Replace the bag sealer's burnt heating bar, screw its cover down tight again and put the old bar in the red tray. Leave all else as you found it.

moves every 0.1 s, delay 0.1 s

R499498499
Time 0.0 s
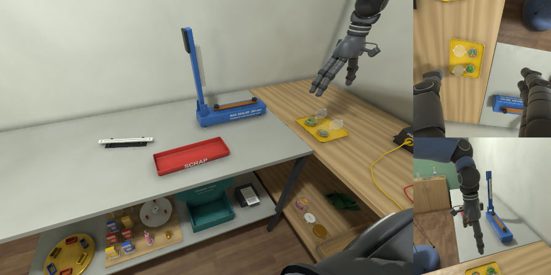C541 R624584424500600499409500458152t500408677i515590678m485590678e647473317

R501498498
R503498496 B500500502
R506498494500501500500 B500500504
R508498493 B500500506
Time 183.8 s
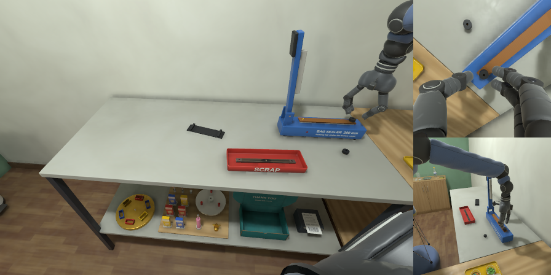C541 R662614422499600500433499574037t500470676i515529678m485529678e661491315

R492497484500456500500
R492498485501455500500
R492498485501454500500e488481497
R492498484500454500500e486480499
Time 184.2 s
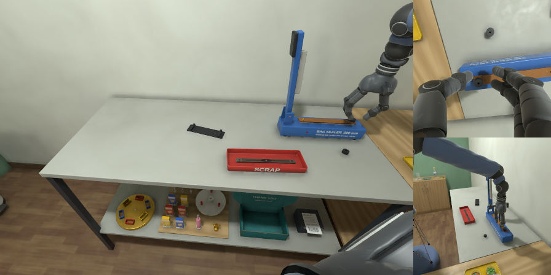C541 R659614416499600501402499520037t500470676i515529678m485529678e658483311

R492498484500454500500e486481499
R493498485501454500500e487482499
R493498485501455500500e486483500
R492498485500457500500e486484501
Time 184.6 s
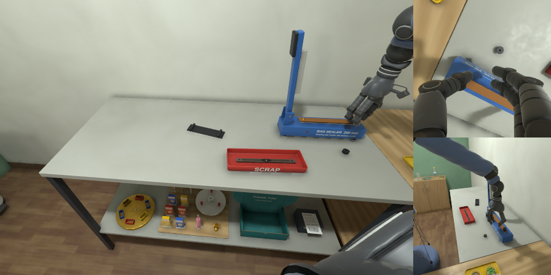C541 R656614410499600500412499452037t500470676i515529678m485529678e651472309

R492499486500458500500e486486502
R493500486501459500500e486487503
R494500487501460501500
R494501487501460501500
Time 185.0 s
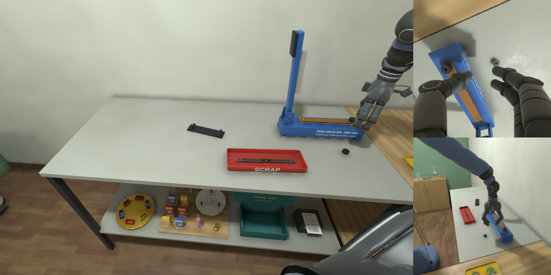C541 R652614404499600500458500409037t500470676i515529678m485529678e644464309

R493503487501460500500
R494505487501460500500
R493507488500460501500e498500505
R494510488501460501500e505506503
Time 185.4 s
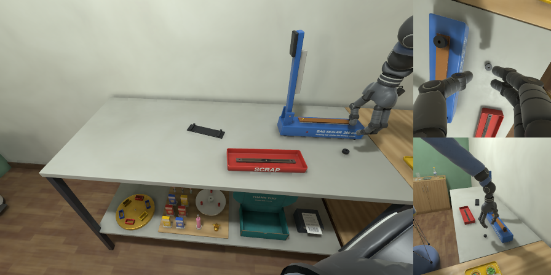C540 R650615400498600500509500400037t500470676i515529678m485529678e638458309

R495517489501461501500e503507507
R495523490502462501500e499508515
R495525494501469502500
R497522496501480502500
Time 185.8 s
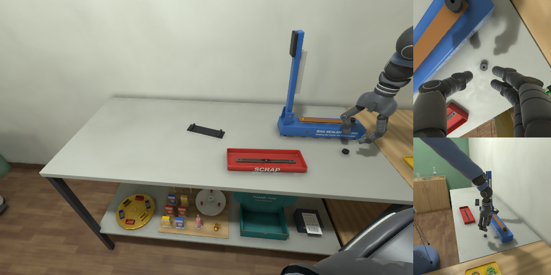C540 R648624395497600500568502427037t500470676i515529678m485529678e637459312

R499515498501490501500
hold
hold
R499498498500500500500
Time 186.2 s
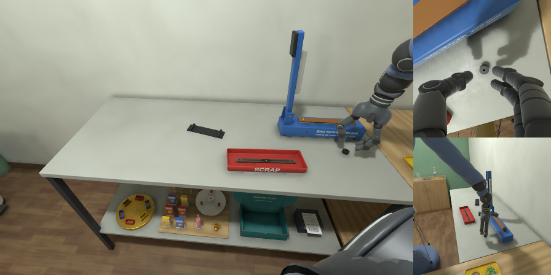C541 R647631394495600500581504442037t500470676i515529678m485529678e638462315

hold
hold
hold
R500507498t500503500i500496500m500497500
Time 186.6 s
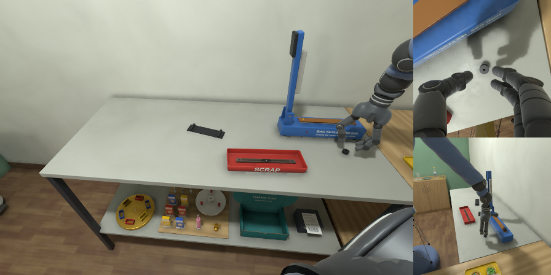C541 R647631394495600500581504442037t500470676i515529678m485529678e638462316

R499515497t500504500m500496500
R499517497
R500514498m500499500
R500512498501500500500t500502500i500497500m500498500
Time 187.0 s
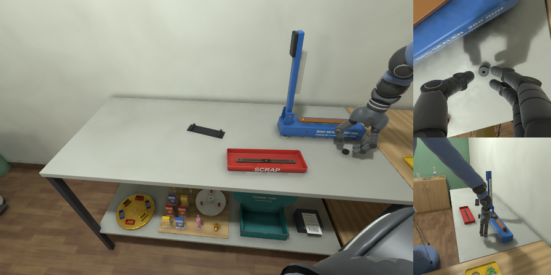C540 R647636394495600499581504442031t500472676i515526678m485527678e640465318

R499510499t500504500i500495500m500496500
R499505499
Rt500504500i500495500m500496500
Rt500504500i500495500m500496500
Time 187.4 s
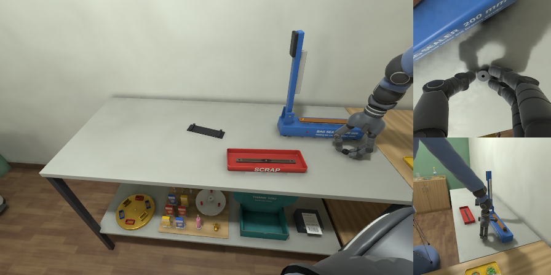C541 R647641393495600500581504442023t500476676i515522678m485523678e642468319

Ri500495500
Rt500499501i500499500m500496501
Rm500496501
Rt500499500m500496500
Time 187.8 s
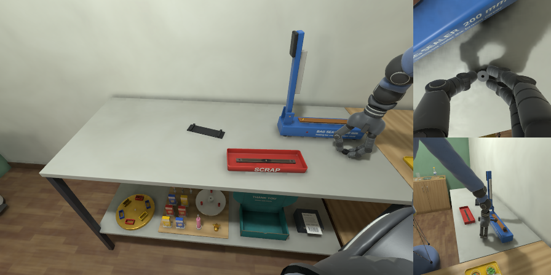C540 R647641393495600500581505442018t500478677i515519679m485519678e642468319

Rm500494500
Rm500494500
Rm500498500
Rt500504499i500497499m500499499
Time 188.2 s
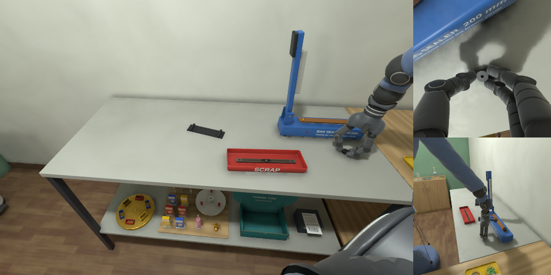C541 R647641393495600500581505442017t500477677i515519678m485515678e642468319

Rt500507498i500496499m500498498
Ri500496499
Ri500496499m500495498
Rt500506498i500495498m500494498
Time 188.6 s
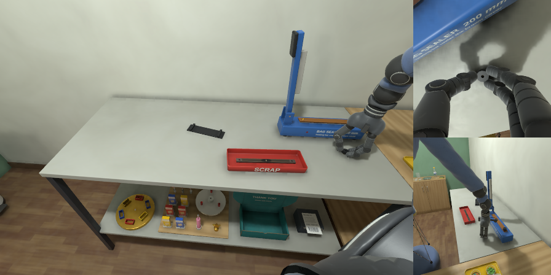C541 R647641393495600500581505442014t500479676i515517678m485515678e642468319

Rt500507498
Ri500495498
R500497499m500494498
R500488499
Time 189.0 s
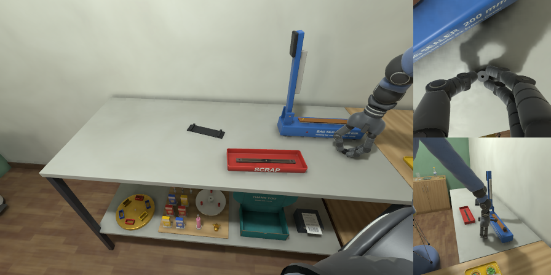C541 R647641393495600500581505442013t500479676i515517677m485514678e642468319

R499477499
R499463499
R498454499
R494452504e493484483
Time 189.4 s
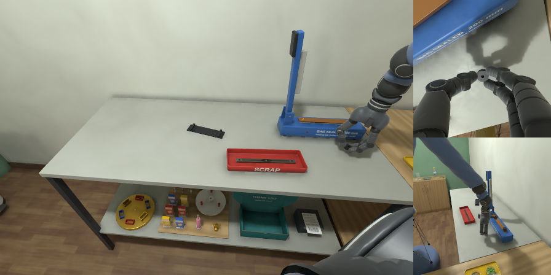C541 R647633393495600500581505442013t500479676i515517677m485514678e639463315

R487456510t500508497i500494498m500493497e503494485
R478468519t500509497m500492497e513508494
R470480526t500510497i500493498e508512509
R464491531t500510496m500492497
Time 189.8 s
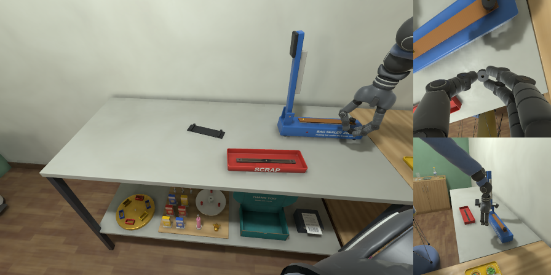C540 R642615399495600501581505442013t500480676i515517677m485514678e639458308

R460495534t500508497m500493497
R459498534t500506498i500495499m500494498
R461500532t500507497i500494498m500493497
R467504528t500509497i500493498
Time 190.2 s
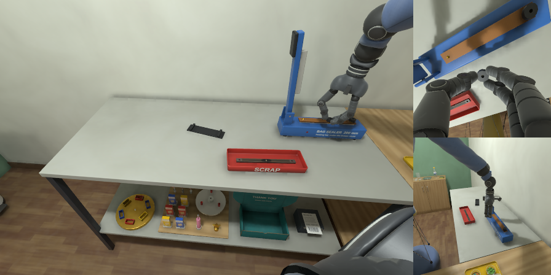C541 R628613411495600500581504442013t500480676i515517678m485514678e635461318

R473509523t500508497i500494498m500493498
R480511517t500509497i500493498
R486509511t500508497i500494498
R493504505t500507498i500495498m500494498
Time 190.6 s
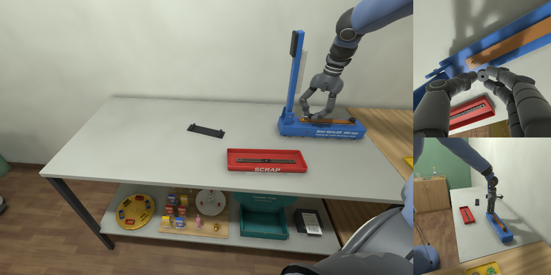C541 R614617423495600499581504442013t500480676i515516678m485514678e630465330

hold
hold
hold
R498499505
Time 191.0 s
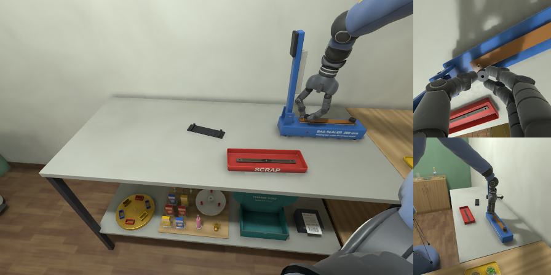C541 R612618425495600500581504442013t500479677i515516678m485514678e630466331

R497501510
R498503510
R498504506
R499501502
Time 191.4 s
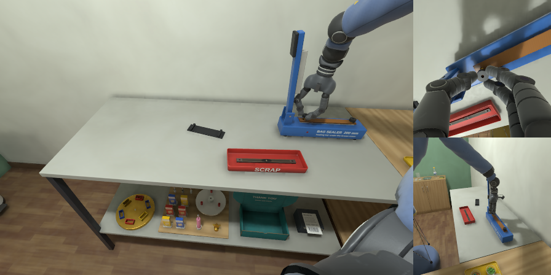C541 R612620428495600500581504442013t500479677i515516678m485514678e629468335

hold
hold
hold
hold
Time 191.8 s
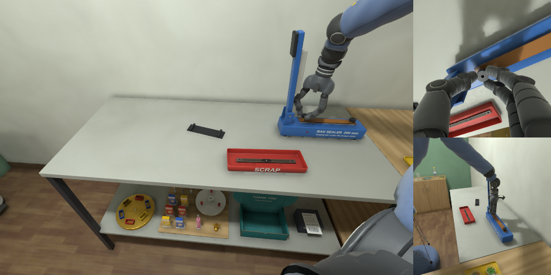C541 R611620429495600500581504442013t500479677i515516678m485514678e628468335

R499500499
R499501499
R500502499
R500501498
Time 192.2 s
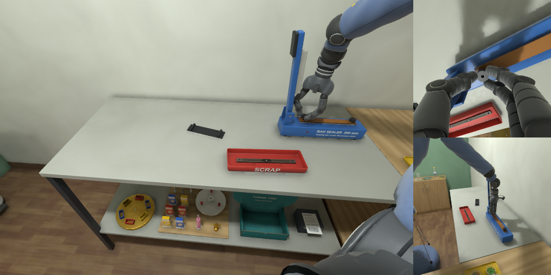C541 R611621429495600500581504442013t500479677i515516678m485514678e628469336

R500502498t500508497i500495498m500493497
R500498499t500510496i500494498m500492497
hold
hold
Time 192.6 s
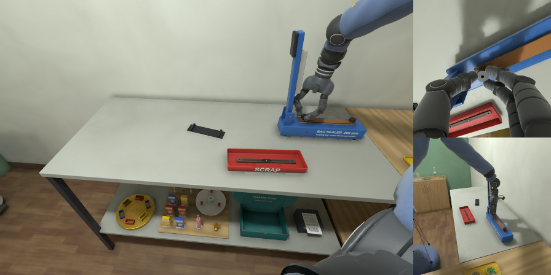C541 R611621430495600500581504442013t500480676i515516677m485514678e629469336

Ri500493498
hold
hold
Rt500506498i500495498m500494498
R499499499
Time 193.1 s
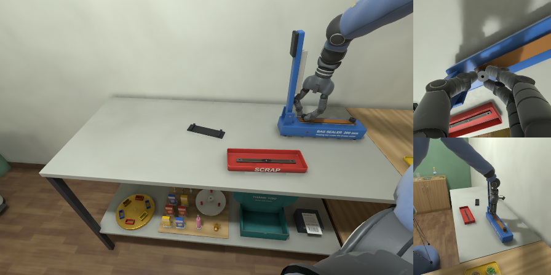C541 R611621429495600500581504442013t500480676i515516678m485514678e629469336

R498499499
R498499499
R498499498t500507497
Rt500508497i500494498m500493497
